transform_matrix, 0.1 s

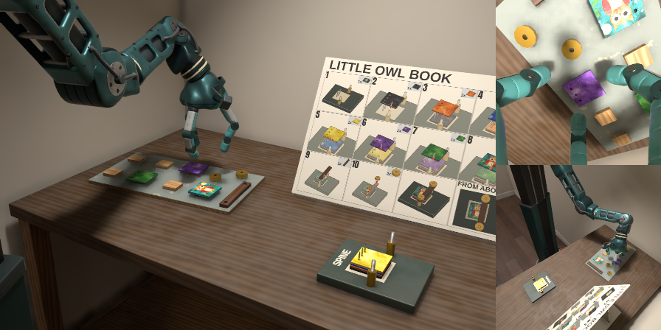R 570 -165 931, 0 0 -100, -18 98 0, 65, tips 0 -41 152, 35 20 152, -35 20 152. Base. Camera -461 -374 1330, 92 10 -39, 12 -99 2
matrix: -0.984 -0.176 -0.002 0.570 -0.176 0.984 -0.003 -0.165 0.003 -0.002 -1.000 0.931; gripper: 0.065; thumb: 0.000 -0.041 0.152; index: 0.035 0.020 0.152; middle: -0.035 0.020 0.152
base: 0.000 0.000 0.000

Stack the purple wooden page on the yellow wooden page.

matrix: -0.978 -0.211 -0.002 0.588 -0.211 0.978 -0.003 -0.141 0.003 -0.002 -1.000 0.912; thumb: 0.000 -0.041 0.153
